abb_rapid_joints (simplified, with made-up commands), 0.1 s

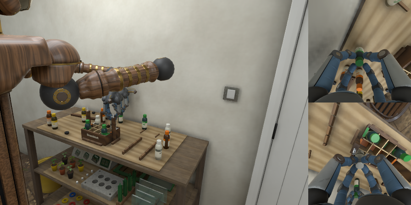R joints 33 99 -100 114 94 -78 4, 599 -64 996, 1 0 -100, 26 97 0, 19, tips 0 -19 178, 20 0 178, 0 20 178, -19 -1 178. L joints 16 90 -98 66 -87 83 -55, 823 41 961, 0 1 -100, -25 -97 -1, 36, tips 0 28 179, 28 0 179, 0 -28 178, -28 0 179. Torso joints 325. Base. Camera -371 -839 1497, 85 42 -30, 46 -89 5
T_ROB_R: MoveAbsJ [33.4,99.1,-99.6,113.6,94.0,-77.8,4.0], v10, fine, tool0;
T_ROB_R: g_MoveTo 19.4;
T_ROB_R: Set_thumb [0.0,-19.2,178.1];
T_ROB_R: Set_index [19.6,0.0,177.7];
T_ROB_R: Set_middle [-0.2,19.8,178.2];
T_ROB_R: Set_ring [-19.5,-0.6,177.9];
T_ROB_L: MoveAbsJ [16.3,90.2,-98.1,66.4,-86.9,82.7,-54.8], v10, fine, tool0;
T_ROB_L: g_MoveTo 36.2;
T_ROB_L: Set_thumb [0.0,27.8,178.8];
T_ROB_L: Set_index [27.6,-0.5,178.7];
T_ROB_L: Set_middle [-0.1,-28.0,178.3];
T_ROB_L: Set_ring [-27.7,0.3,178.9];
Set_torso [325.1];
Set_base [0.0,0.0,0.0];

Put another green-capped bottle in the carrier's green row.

T_ROB_R: MoveAbsJ [33.2,97.6,-101.1,113.5,91.9,-76.9,4.3], v150, fine, tool0;
T_ROB_R: g_MoveTo 4.5;
T_ROB_R: Set_thumb [0.0,-6.5,170.8];
T_ROB_R: Set_index [3.6,0.9,168.7];
T_ROB_R: Set_middle [-2.2,0.8,167.2];
T_ROB_R: Set_ring [-1.4,-1.6,167.0];
T_ROB_L: MoveAbsJ [16.3,90.2,-98.2,66.5,-86.9,82.7,-54.7], v10, fine, tool0;
T_ROB_L: g_MoveTo 36.3;
T_ROB_L: Set_index [27.8,-0.5,178.7];
T_ROB_L: Set_middle [-0.1,-28.2,178.3];
T_ROB_L: Set_ring [-27.8,0.3,178.9];
